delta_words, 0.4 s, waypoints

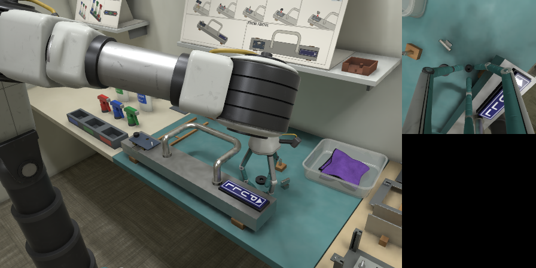R 133 637 712, -1 100 0, -69 0 -73, 33, tips 0 -23 199, 20 11 200, -20 11 200. Base. Camera 672, -4 52 85, 100 8 0

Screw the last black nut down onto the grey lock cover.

R left 1 down 22 away 1 cw 1 open 1t500500500i500500500m500500500 B499500500
